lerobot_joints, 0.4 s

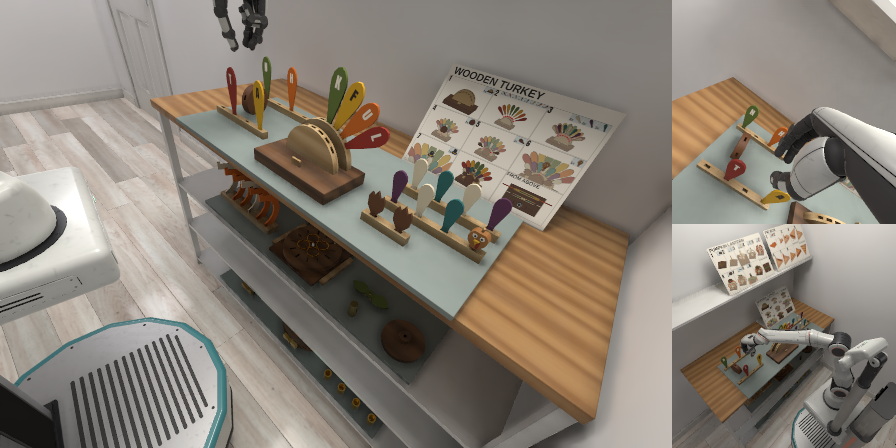R joints -31 8 100 -32 42 23, 619 307 1112, 5 2 -100, 98 18 5, 24, tips 21 44 177, 33 89 178, 9 89 178, -14 57 94, -31 56 85. Torso joints 514. Base. Camera 219 -557 1297, 54 54 -65, 77 -62 12
{"j1.pos": -31.3, "j2.pos": 7.6, "j3.pos": 99.6, "j4.pos": -32.5, "j5.pos": 42.3, "j6.pos": 23.3, "grip.pos": 18, "thumb_x.pos": 21.2, "thumb_y.pos": 43.7, "thumb_z.pos": 177.1, "index_x.pos": 33.4, "index_y.pos": 89.5, "index_z.pos": 178.2, "middle_x.pos": 8.6, "middle_y.pos": 89.4, "middle_z.pos": 178.1, "ring_x.pos": -14.0, "ring_y.pos": 57.2, "ring_z.pos": 94.0, "little_x.pos": -30.6, "little_y.pos": 55.7, "little_z.pos": 84.9, "t1.pos": 514.0, "forward.pos": 0.0, "left.pos": 0.0, "turn_left.pos": 0.0}

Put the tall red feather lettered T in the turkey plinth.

{"j1.pos": -38.1, "j2.pos": 12.8, "j3.pos": 98.0, "j4.pos": -40.9, "j5.pos": 41.8, "j6.pos": 36.2, "grip.pos": 18, "thumb_x.pos": 21.0, "thumb_y.pos": 43.1, "thumb_z.pos": 177.2, "index_x.pos": 33.4, "index_y.pos": 89.4, "index_z.pos": 178.2, "middle_x.pos": 8.7, "middle_y.pos": 89.4, "middle_z.pos": 178.6, "ring_x.pos": -14.1, "ring_y.pos": 57.3, "ring_z.pos": 94.2, "little_x.pos": -30.4, "little_y.pos": 55.7, "little_z.pos": 85.0, "t1.pos": 514.0, "forward.pos": 0.0, "left.pos": 0.0, "turn_left.pos": 0.0}
